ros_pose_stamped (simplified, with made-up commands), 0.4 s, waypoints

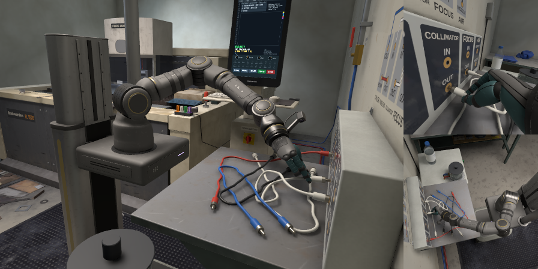R 614 -49 52, 67 -8 -74, 4 -99 15, 0, tips 14 32 105, 13 48 106, 5 38 55. Base. Camera 633 -671 318, -41 87 -28, 90 44 3
pose: {position: {x: 0.6143, y: -0.0488, z: 0.0517}, orientation: {x: 0.931, y: 0.046, z: 0.356, w: 0.061}}
gripper: {position: 0.0000}
thumb: {thumb_x: 0.0137, thumb_y: 0.0324, thumb_z: 0.1052}
index: {index_x: 0.0132, index_y: 0.0482, index_z: 0.1063}
middle: {middle_x: 0.0054, middle_y: 0.0376, middle_z: 0.0546}
base: {forward: 0.0000, left: 0.0000, turn_left: 0.000}

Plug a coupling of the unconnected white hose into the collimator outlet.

pose: {position: {x: 0.6152, y: -0.0470, z: 0.0552}, orientation: {x: 0.931, y: 0.047, z: 0.357, w: 0.061}}
thumb: {thumb_x: 0.0138, thumb_y: 0.0477, thumb_z: 0.1000}
index: {index_x: 0.0152, index_y: 0.0330, index_z: 0.1012}
middle: {middle_x: 0.0052, middle_y: 0.0372, middle_z: 0.0541}
base: {forward: 0.0004, left: 0.0000, turn_left: 0.001}
